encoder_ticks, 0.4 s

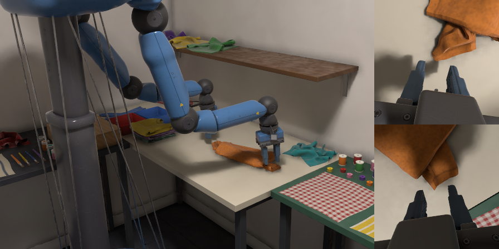R joints 27 9 88 2 -91 -83, 472 -408 55, 11 -2 -99, 82 -56 10, 36. L joints -30 25 66 -2 -84 -45, 537 -41 53, 10 -3 -99, -96 -27 -9, 36. Torso joints 722. Base. Camera -813 -1255 766, 66 67 -34, 70 -72 -5
2355,2151,3052,2067,1010,1107,36,1706,2327,2795,2028,1089,1541,36,722,0,0,2048

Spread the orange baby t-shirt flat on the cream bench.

2350,2151,3089,2072,999,1026,36,1705,2323,2839,2018,1070,1508,36,722,0,0,2048
